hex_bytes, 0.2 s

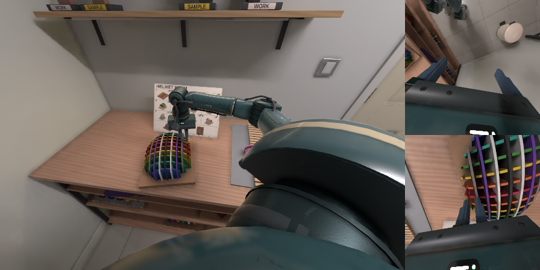R -85 436 483, 1 100 0, -100 1 -9, 13. L -404 128 -147, -1 100 0, -71 0 -71, 110. Base. Head -45 41. Camera 586, 0 65 76, 100 0 0

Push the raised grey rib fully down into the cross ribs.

7FF7F18A5800800800E21800800800800800800000800800800800800
